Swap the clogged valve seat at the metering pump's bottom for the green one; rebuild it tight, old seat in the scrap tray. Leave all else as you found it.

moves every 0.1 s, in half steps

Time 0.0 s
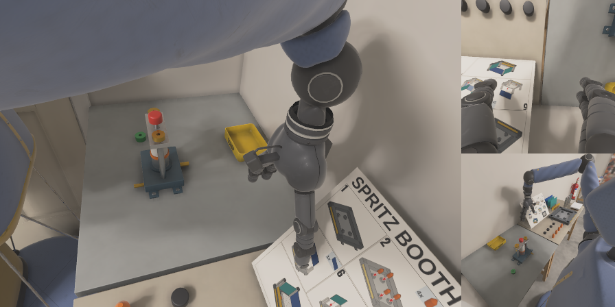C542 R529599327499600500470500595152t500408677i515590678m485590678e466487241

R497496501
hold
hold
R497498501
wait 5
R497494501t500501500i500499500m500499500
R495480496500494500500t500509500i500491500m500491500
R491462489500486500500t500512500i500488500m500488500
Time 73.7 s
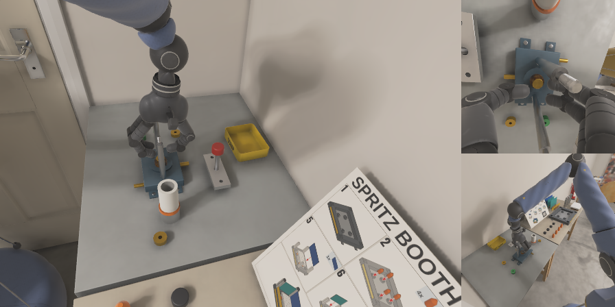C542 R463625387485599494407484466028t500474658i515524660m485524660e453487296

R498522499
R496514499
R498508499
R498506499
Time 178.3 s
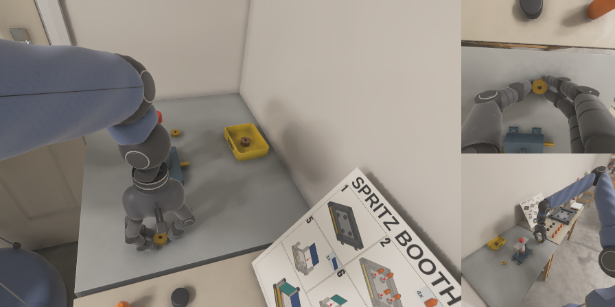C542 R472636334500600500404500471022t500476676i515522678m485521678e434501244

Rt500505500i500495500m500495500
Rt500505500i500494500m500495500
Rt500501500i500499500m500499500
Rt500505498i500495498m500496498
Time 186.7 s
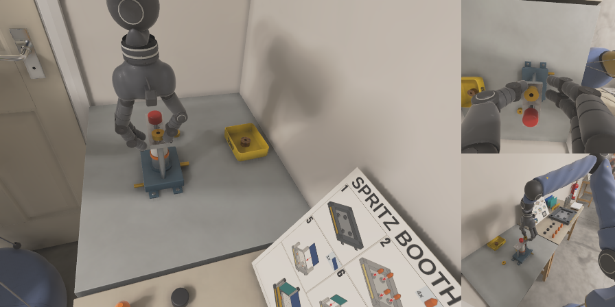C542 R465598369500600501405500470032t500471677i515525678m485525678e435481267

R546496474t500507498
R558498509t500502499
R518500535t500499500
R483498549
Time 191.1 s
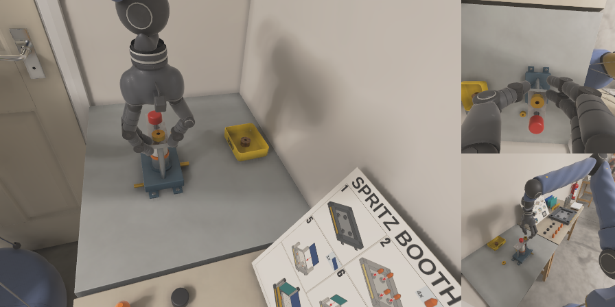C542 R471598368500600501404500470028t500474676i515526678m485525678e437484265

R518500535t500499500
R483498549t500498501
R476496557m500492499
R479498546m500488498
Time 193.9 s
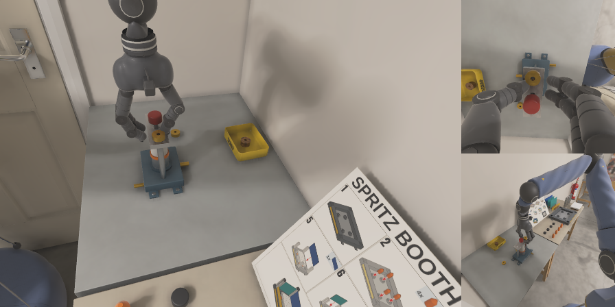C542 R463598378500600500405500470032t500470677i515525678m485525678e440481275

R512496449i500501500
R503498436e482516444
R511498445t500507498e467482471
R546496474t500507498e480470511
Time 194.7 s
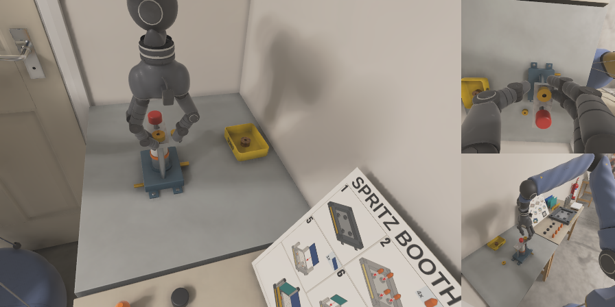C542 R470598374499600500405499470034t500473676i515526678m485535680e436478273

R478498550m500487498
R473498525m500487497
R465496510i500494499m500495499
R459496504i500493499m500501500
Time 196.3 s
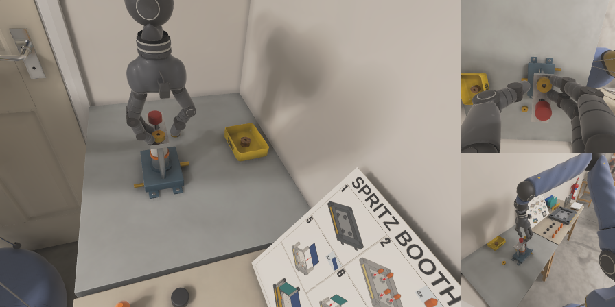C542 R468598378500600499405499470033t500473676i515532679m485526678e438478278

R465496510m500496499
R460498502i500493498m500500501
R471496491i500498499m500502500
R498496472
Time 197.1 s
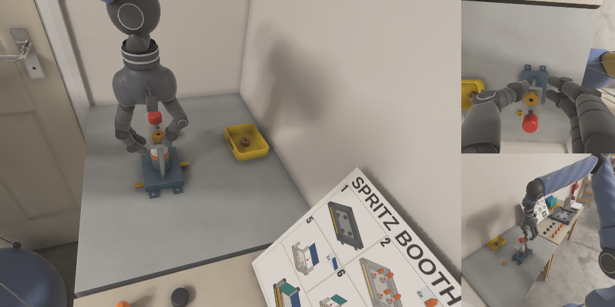C542 R467598367500600501405500470030t500473677i515526678m485526678e435482265

R556496509t500501500
R518498537
R483498549
R477498556t500499500m500492499
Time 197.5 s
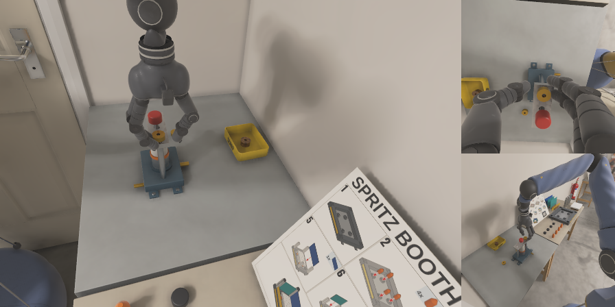C542 R470598374499600500405499470034t500474677i515526678m485534680e437479273

R478500550m500488498
R473498525m500488497
R475496505i500494499m500495499
R492494485i500493498m500501500
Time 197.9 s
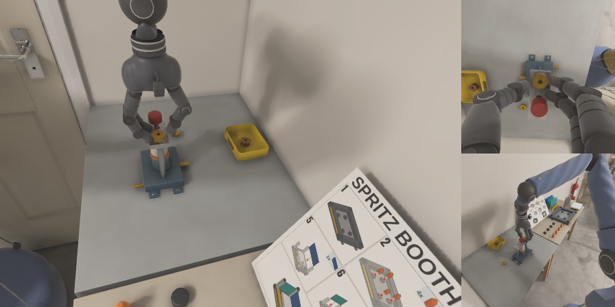C542 R466598378500600499405500470029t500473677i515527679m485523677e438478277

R503490478i500497499
R500492485
hold
Ri500501500
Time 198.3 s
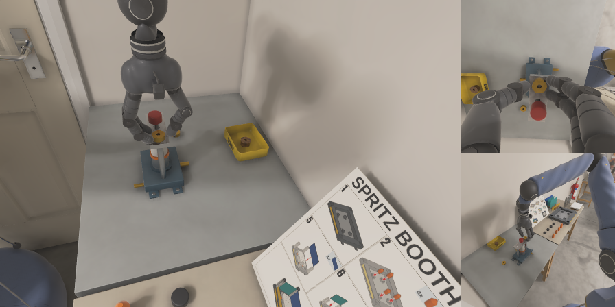C542 R467598376500600500404500470030t500473677i515525678m485525678e437479274

hold
R498490499t500497500i500504500m500503500
R498474499i500503500
R496460505m500503500
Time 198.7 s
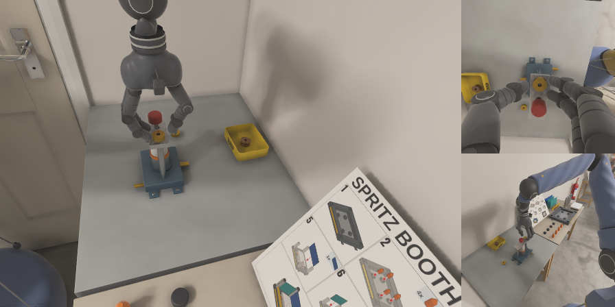C542 R467594376500600500404500470035t500470677i515528678m485527678e436478274

R495448515
R498446533
R497452556
R499468577
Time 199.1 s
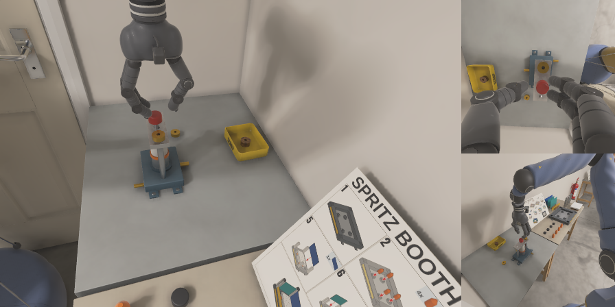C542 R467584385500600500404500471036t500470677i515528678m485528678e433471281

R500486594
R498506600
R499528598
R499548592
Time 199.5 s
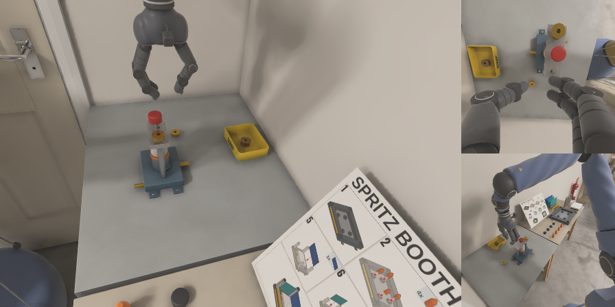C542 R467586404500600499404500471036t500470677i515528678m485528678e437467302

R500566582
R498580566e555546567
R499588552e567568546
R498592539e561568540
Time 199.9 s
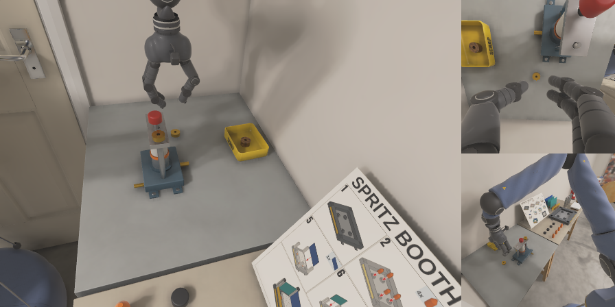C542 R467606421500600499404499471036t500470677i515528678m485528678e447475319

R498592527e547556538
R497586518
R498574508
R497560501
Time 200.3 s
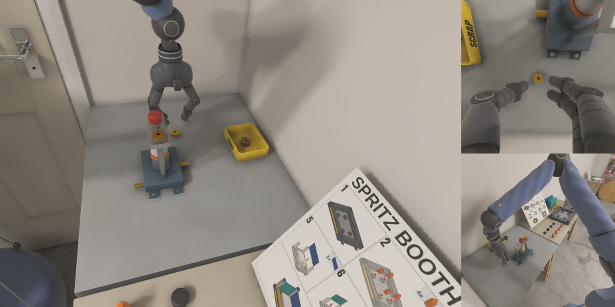C542 R467624425500600499404500471036t500470677i515528678m485528678e454484328

R498544499
R498526499
hold
R496500499
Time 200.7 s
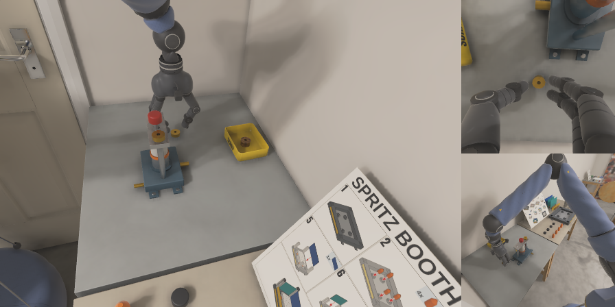C542 R467630425500600500404500471036t500470677i515528678m485528678e457487330

hold
hold
R498496499
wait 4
R499508502t500501500
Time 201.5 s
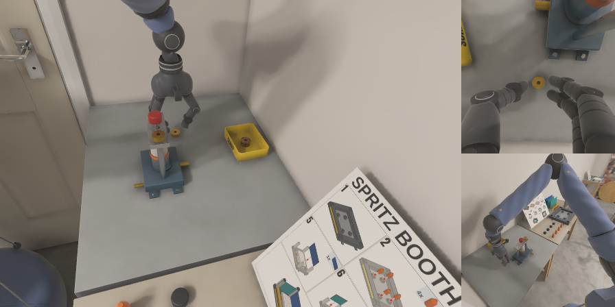C542 R467630425500600500404500471036t500470677i515528678m485528678e457487329

R499518504t500504499i500497499m500497499
R499522504t500502500i500498500m500498500
R497520501t500504499i500496499m500497499
R498516499t500500501i500499501m500499501
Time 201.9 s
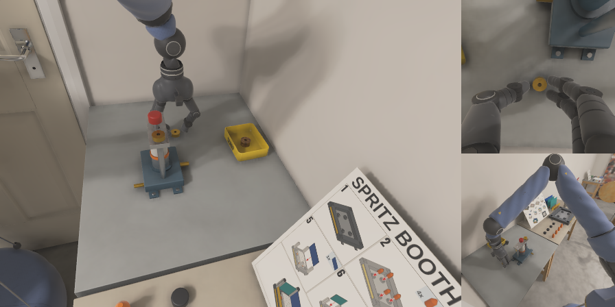C542 R467635425500600500404500471031t500473676i515526678m485526678e458490332

R498508499t500505499i500497500m500497500
R498502499t500499501i500501501m500500501
Rt500499500i500501500
R496498499
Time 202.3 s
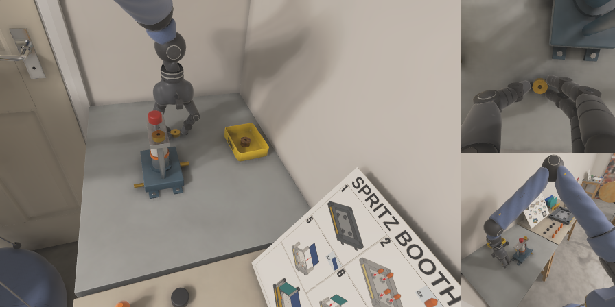C542 R467636425500600500404500471030t500473676i515526678m485526678e459491332

hold
Rt500504500i500496500m500495500
Ri500495500
Rt500505500i500495500m500495500
Rt500505500i500495500m500494500
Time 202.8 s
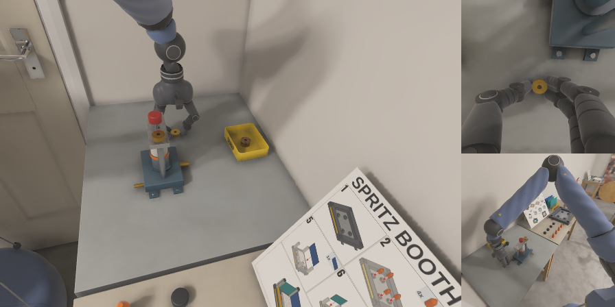C542 R467636425500600500404500471023t500477676i515522678m485521678e459491332

Rt500505500i500495500m500495500
Rt500499500i500500499m500495500
Rt500503499i500497499m500497499
Rt500509496i500493497m500494497
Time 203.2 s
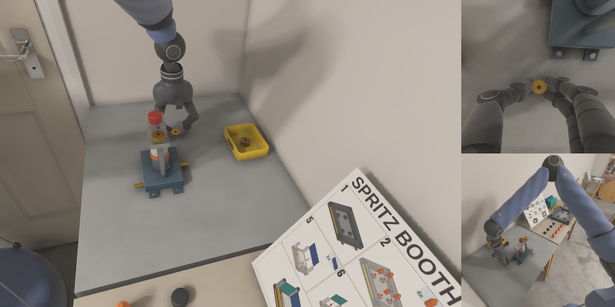C542 R467636425500600500404500471020t500477677i515521678m485518679e459491332

Rt500515494i500490497m500491496
Rt500516494i500489496m500490496
Rt500514495
Rm500489496
hold
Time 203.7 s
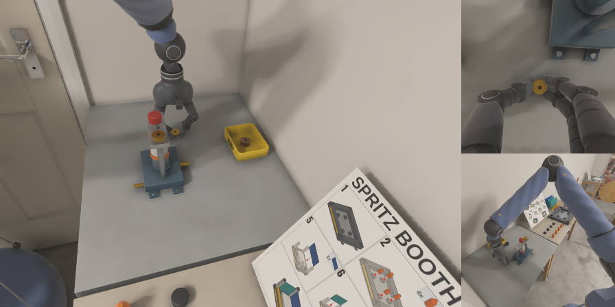C542 R467637425500600500404500471016t500480676i515520678m485518678e459491332

hold
R498484499
R498470499
R497450497
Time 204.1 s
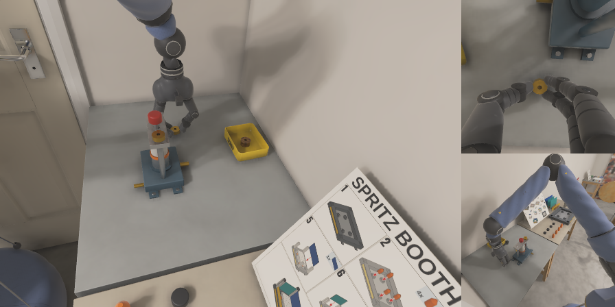C542 R467633425500600500404500471016t500480676i515520678m485518678e458489331

R495430494
R493410489
R491398482
R488394471
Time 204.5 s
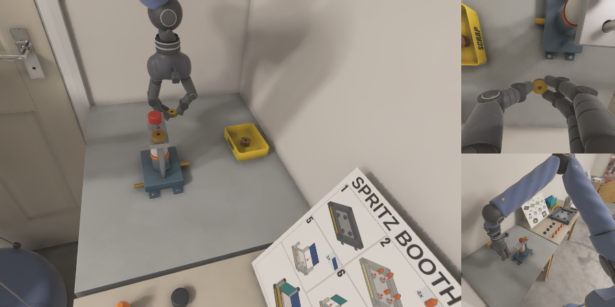C542 R466613422500600500404500471016t500480676i515520678m485518678e452481323

R488398459e471470439
R484410445
R479424433
R478444430
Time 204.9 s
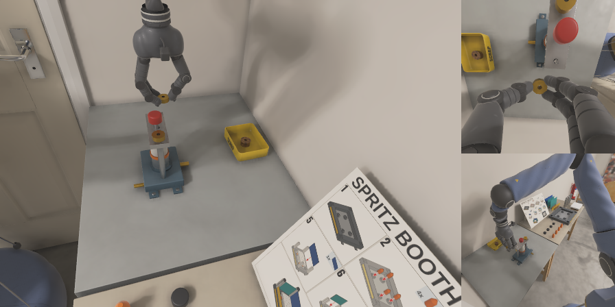C542 R463595409500600501404501471016t500480676i515520678m485518678e445475306

R479464433
R482482444
R484498457
R491508474
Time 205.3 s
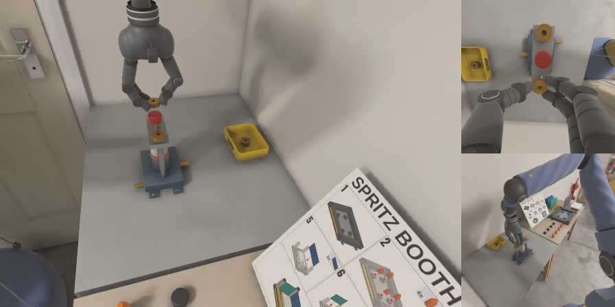C542 R460593398500600501404500471016t500480676i515520678m485518678e442476293

R495512488
R497508497
hold
hold
hold
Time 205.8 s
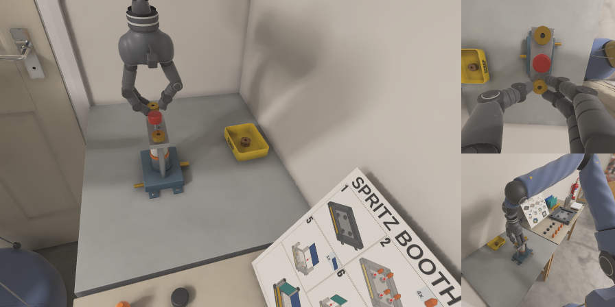C542 R460594398500600500404500471016t500480676i515520678m485518678e443476293

hold
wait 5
R498500499
R498502499
hold
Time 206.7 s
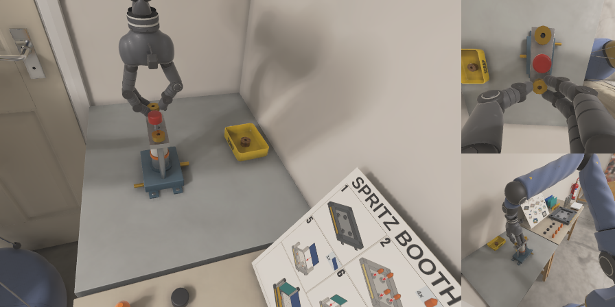C542 R460595398500600500404500471016t500480676i515520678m485518678e443477293

R496500501
R496502501
R496504499
R496504499
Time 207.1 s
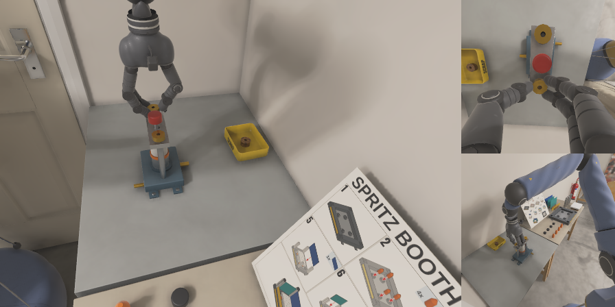C542 R460596398500600500404500471016t500480676i515520678m485518678e444477293

R498502499
R498502499
R496502499
hold
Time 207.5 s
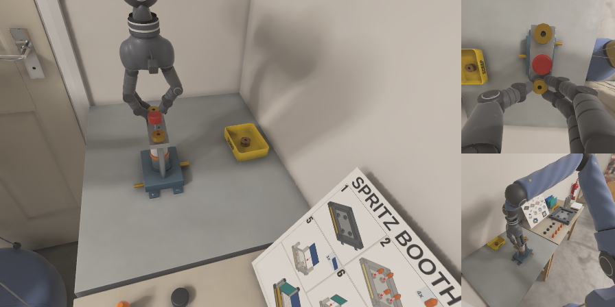C542 R460598398500600500404500471016t500480676i515520678m485518678e444478293

hold
Rt500507498i500494499m500494498
Rt500501500i500499500m500499500
Rt500499500i500501500m500501500
Rt500498500i500503500m500503500
Rt500497500i500504500m500504500
Rt500497500i500504500m500504500
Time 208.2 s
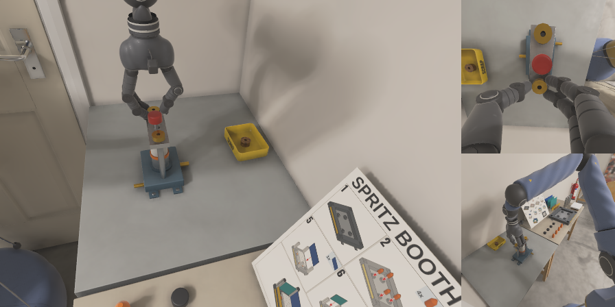C542 R460598398500600500404500471023t500476677i515523678m485521678e444478293

R498498499
Rt500498500m500503500
Rm500503500
hold
Rt500499500
hold
R503496497
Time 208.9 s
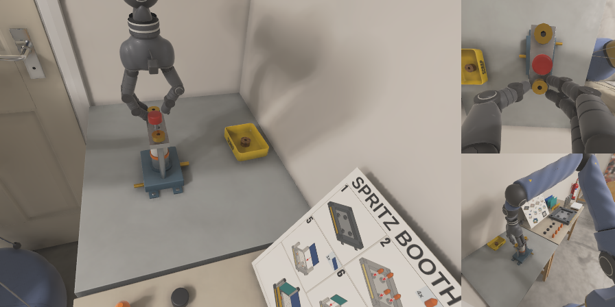C542 R460598398500600500404500471029t500474677i515525678m485526678e444478293

R515496492
R516498501
R501498523
R490498545m500495499
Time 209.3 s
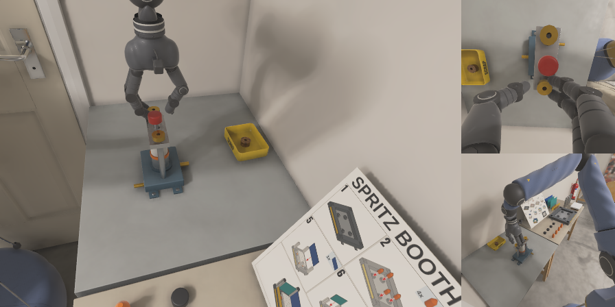C542 R462598399500600500404500471034t500473677i515530679m485529679e445477295

R491498562m500495499
R481498547i500490498m500498500
R451498502i500488498
R447496461i500494499m500501500
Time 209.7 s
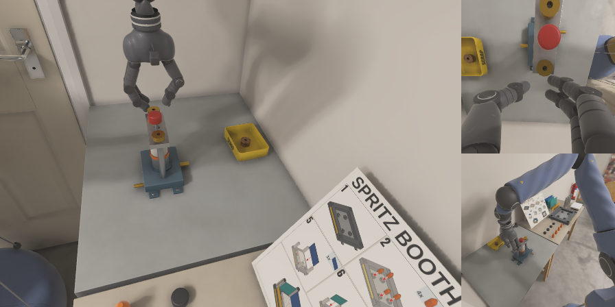C542 R457598406500600499404500471029t500473677i515526678m485525678e444475302

R485494447i500499500
R517496447i500502500
R517500445
R508500454
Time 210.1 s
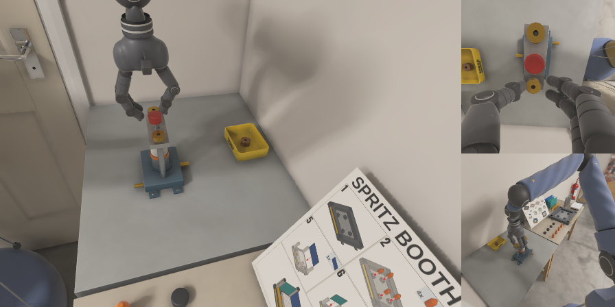C542 R458598395500600501405500470035t500467678i515525678m485526678e444479289

R513496485t500507498
R521496515t500507498
R526498525t500503499
R518498529t500499500
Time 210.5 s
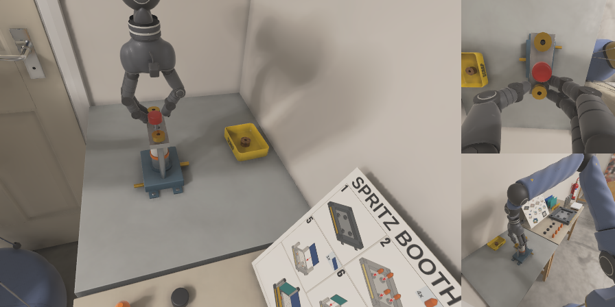C542 R462598395500600500404500470030t500475676i515526678m485529679e444478291

R501498536m500497499
R490496547m500493499
R490496560i500494499
R479498546i500489498m500498500e510500535
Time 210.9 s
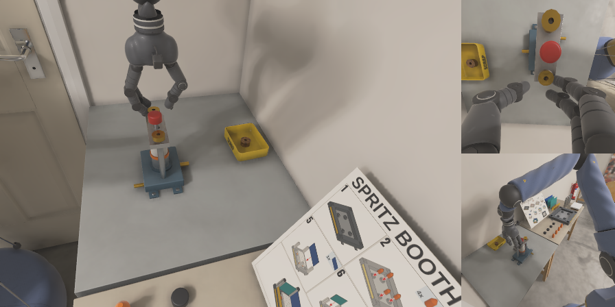C542 R461598405500600499404500471034t500473676i515535680m485525678e445475302

R451498502i500487498
R449496461i500495499m500501500
R487494448i500499500
R517496447i500502500
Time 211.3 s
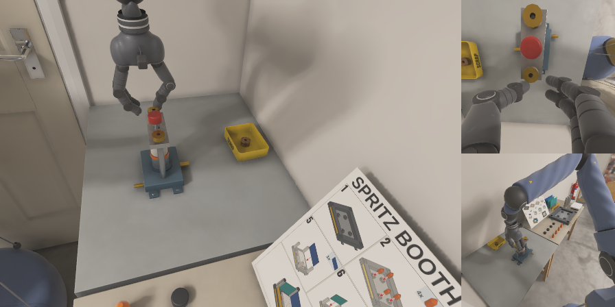C542 R455597401501600500404501470030t500472676i515523678m485525678e444477295

R515500444
R508500454t500506499
R513498485t500507499
R521496513t500507499
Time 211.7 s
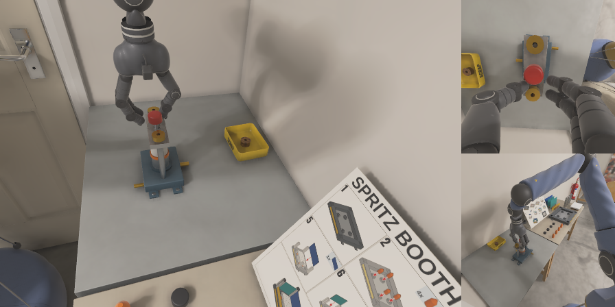C542 R459598393500600501404500470031t500472677i515525678m485526678e445480288

R526498525t500503499
R518498529t500499500
R500498535
R490496547m500493498
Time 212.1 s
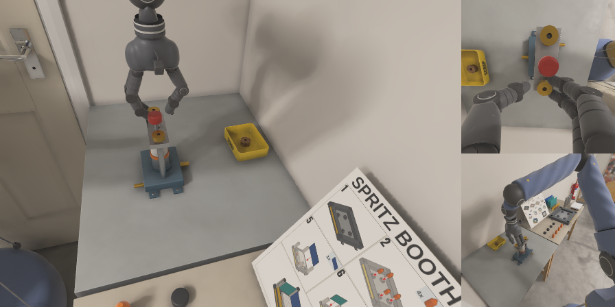C542 R462598399500600499404499471034t500474676i515530678m485529679e445478295

R492496560m500495499
R481498547i500489498m500498500
R451498502i500487498
R447496461i500494499m500501500
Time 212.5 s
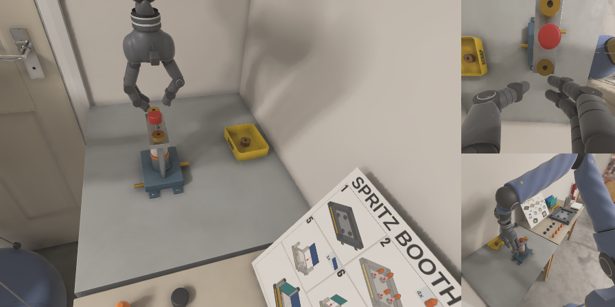C542 R457598406500600499404500471030t500473676i515525678m485525678e445475302

R486494445i500499500
R517496447i500502500
R515500446
R508500454t500506499
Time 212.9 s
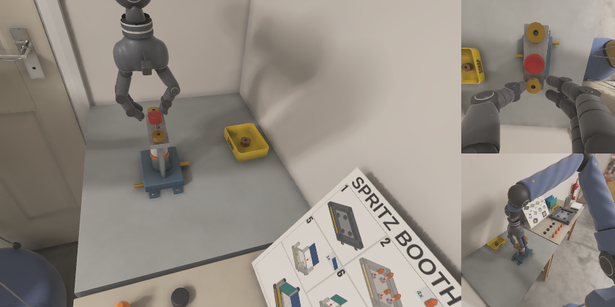C542 R458598395500600501405500470035t500467678i515525678m485526678e444479289

R513496485t500508498
R521496513t500507498e511504520
R526498525t500503499
R518498529t500499500
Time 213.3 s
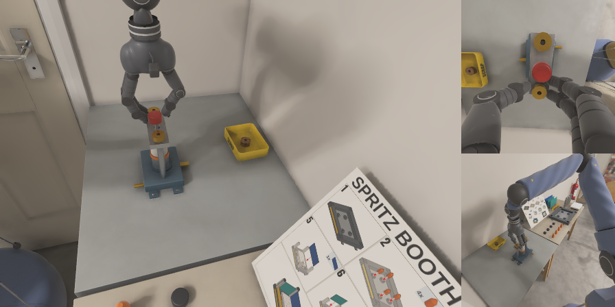C542 R462598395500600500404500470030t500475676i515525678m485529678e445480291

R501498536t500498501m500497500
R490498547m500493499
R492496560m500494499
R481498547i500489499m500498500
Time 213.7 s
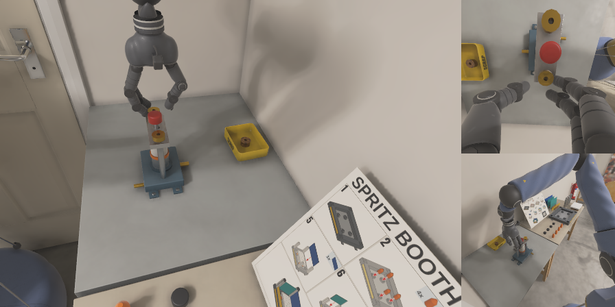C542 R461598405500600499404500471035t500473677i515535679m485525678e446477302

R451498504i500487498
R447496463i500494499m500501500
R486494445i500499500
R517496447i500502500
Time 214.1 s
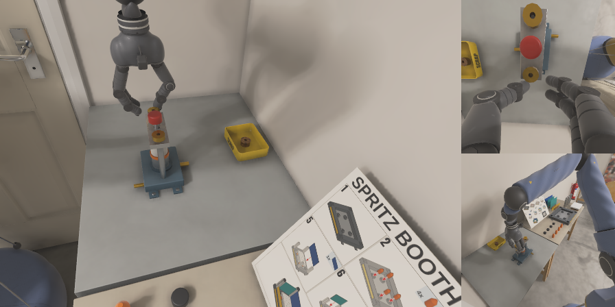C542 R455598401501600500404501470030t500472677i515523678m485525678e445478295

R515500444
R508500454t500506498
R513496485t500507498
R521496513t500507498
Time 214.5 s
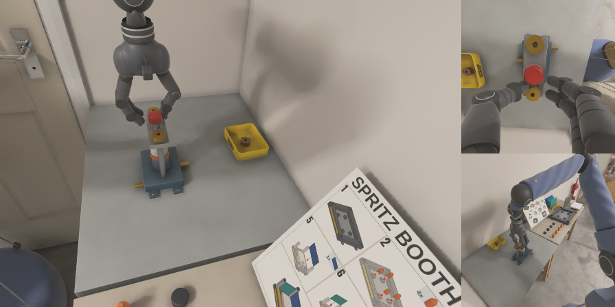C542 R459598393500600501404500470031t500472677i515525678m485525678e445481287

R526498523
R519498527t500500501
R499498537
R489498549t500498501m500493499
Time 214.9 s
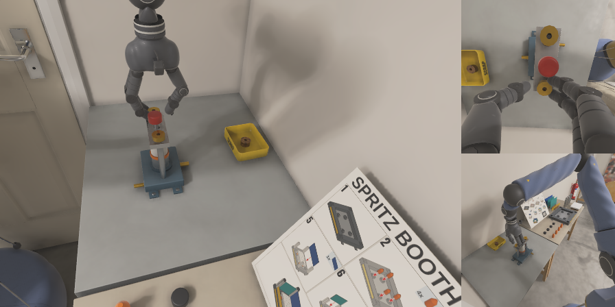C542 R462598399499600499404499471033t500474677i515530679m485529679e445478295

R492496560m500495499
R482498545i500490499m500498500
R451498502i500488498
R447496463i500494499m500501500
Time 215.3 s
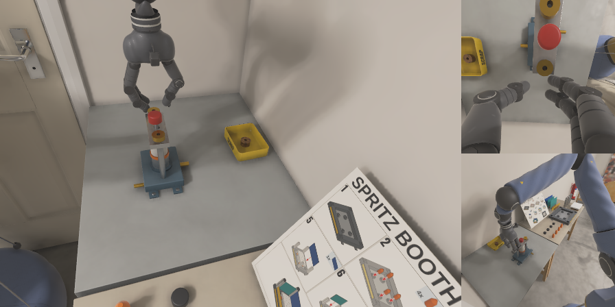C542 R457599406500600499404500471030t500473677i515526678m485525678e445476302

R485494447i500499500e506526441
R517496447i500501500
R517500445i500502500
R508500454t500506498
